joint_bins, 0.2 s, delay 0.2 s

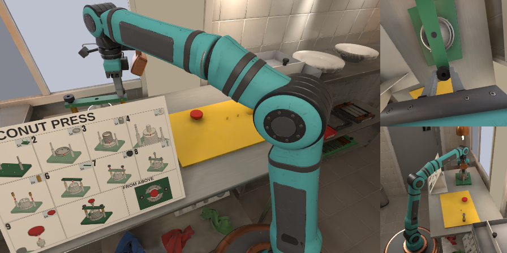R joints -32 13 73 0 94 131, 673 384 181, 0 0 -100, 99 -15 0, 29. Base. Camera 4 398 533, 70 -30 -64, -39 -92 1

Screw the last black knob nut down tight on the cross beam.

128 128 128 128 128 144 55 128 128 128
